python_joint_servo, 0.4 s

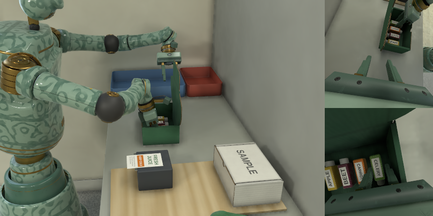R joints 87 26 -94 98 85 -93 106, 546 -89 28, 31 -1 -95, -1 -100 1, 35. L joints 84 33 -58 62 132 -107 -31, 633 188 163, -1 -58 -82, -100 1 0, 44. Torso joints 248. Base. Camera 438 -1324 714, 9 90 -42, 99 -11 -1
right.servo_j([1.523, 0.451, -1.645, 1.718, 1.489, -1.626, 1.845])
right.gripper.move(0.035)
left.servo_j([1.475, 0.574, -1.008, 1.079, 2.313, -1.863, -0.550])
left.gripper.move(0.044)
torso.move(0.248)
base.move(0.000, 0.000, 0.000)

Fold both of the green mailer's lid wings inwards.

right.servo_j([1.667, 0.486, -1.594, 1.787, 1.696, -1.738, 1.840])
